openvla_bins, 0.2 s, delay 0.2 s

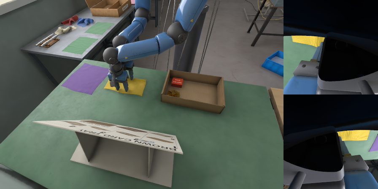R -89 -110 829, 8 66 75, -96 -15 24, 44. L -114 -37 771, 10 61 78, 96 15 -24, 44. Base. Camera 578, -9 -64 -76

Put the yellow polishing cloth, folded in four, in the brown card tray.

128 128 128 128 128 128 120 128 128 128 128 128 128 121 128 128 128
